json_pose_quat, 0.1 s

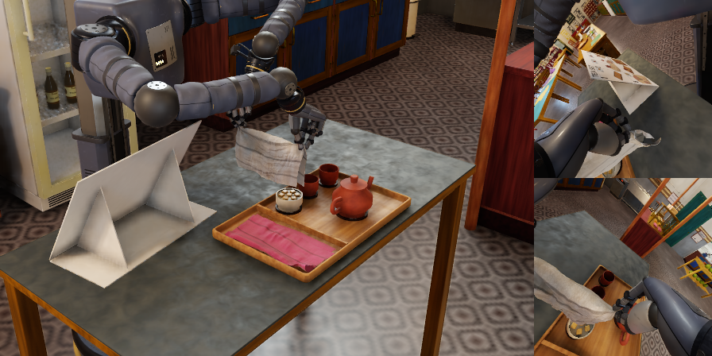R 546 -39 1000, 1 -1 -100, 31 95 0, 0, tips 16 41 123, 26 50 126, 6 53 123, -10 43 56, -22 42 51. L 339 25 1001, 6 3 -100, 32 95 4, 0, tips 17 -44 122, 23 -56 125, 5 -42 122, -10 -43 56, -22 -42 51. Base. Camera 1073 -1495 1710, -35 81 -46, 92 40 0
{"right": {"position": [0.546, -0.039, 1.000], "rotation": [0.004, 0.159, 0.987, -0.003], "gripper": 0.000, "thumb": [0.016, 0.041, 0.123], "index": [0.026, 0.050, 0.126], "middle": [0.006, 0.053, 0.123], "ring": [-0.010, 0.043, 0.056], "little": [-0.022, 0.042, 0.051]}, "left": {"position": [0.339, 0.025, 1.001], "rotation": [0.026, 0.162, 0.986, 0.018], "gripper": 0.000, "thumb": [0.017, -0.044, 0.122], "index": [0.023, -0.056, 0.125], "middle": [0.005, -0.042, 0.122], "ring": [-0.010, -0.043, 0.056], "little": [-0.022, -0.042, 0.051]}, "base": [0.000, 0.000, 0.000]}

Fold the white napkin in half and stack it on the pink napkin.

{"right": {"position": [0.580, -0.068, 1.004], "rotation": [0.009, 0.157, 0.988, -0.002], "thumb": [0.017, 0.055, 0.118], "index": [0.020, 0.039, 0.122], "middle": [0.006, 0.049, 0.122], "ring": [-0.011, 0.042, 0.056], "little": [-0.021, 0.041, 0.051]}, "left": {"position": [0.368, -0.004, 1.006], "rotation": [0.041, 0.157, 0.986, 0.027], "thumb": [0.016, -0.054, 0.118], "index": [0.022, -0.048, 0.122], "middle": [0.005, -0.040, 0.120]}}
